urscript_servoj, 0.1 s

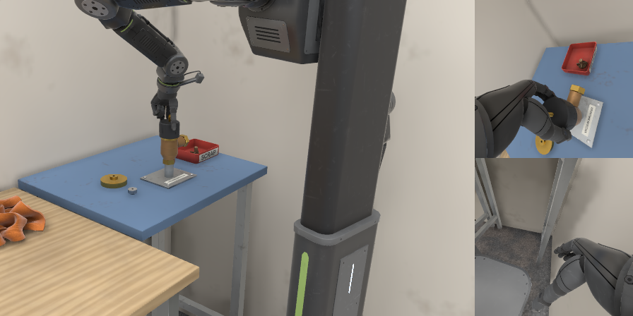R joints -19 10 -3 29 -32 29 59, 106 -243 635, -7 36 -93, 98 -15 -13, 81, tips 13 -10 103, 18 89 104, 3 90 105, -11 90 102, -24 88 86. L joints 85 29 -126 107 45 -50 83, 436 78 980, -24 10 -97, -91 32 26, 54, tips 13 -3 105, 20 -70 105, 5 -71 105, -8 -36 47, -18 -35 42. Torso joints 932. Base. Camera -701 929 1402, 67 -66 -34, -69 -72 6
servoj([-0.3351, 0.1764, -0.0595, 0.5123, -0.5542, 0.5092, 1.0260]) # right
rq_move(0) # right
set_thumb([0.013, -0.010, 0.103]) # right
set_index([0.018, 0.089, 0.104]) # right
set_middle([0.003, 0.090, 0.105]) # right
set_ring([-0.011, 0.090, 0.102]) # right
set_little([-0.024, 0.088, 0.086]) # right
servoj([1.4791, 0.4981, -2.1983, 1.8680, 0.7774, -0.8735, 1.4465]) # left
rq_move(83) # left
set_thumb([0.013, -0.003, 0.105]) # left
set_index([0.020, -0.070, 0.105]) # left
set_middle([0.005, -0.071, 0.105]) # left
set_ring([-0.008, -0.036, 0.047]) # left
set_little([-0.018, -0.035, 0.042]) # left
set_torso([0.932])
set_base([0.000, 0.000, 0.0000])

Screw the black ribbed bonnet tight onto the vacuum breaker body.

servoj([-0.3359, 0.1755, -0.0591, 0.5144, -0.5542, 0.5077, 1.0256]) # right
servoj([1.5515, 0.4935, -2.2930, 1.7850, 1.1170, -0.5123, 0.5073]) # left
rq_move(131) # left
set_thumb([0.011, -0.018, 0.105]) # left
set_index([0.019, -0.058, 0.104]) # left
set_middle([0.005, -0.062, 0.104]) # left
set_ring([-0.009, -0.036, 0.047]) # left
set_base([0.000, 0.000, 0.0004])
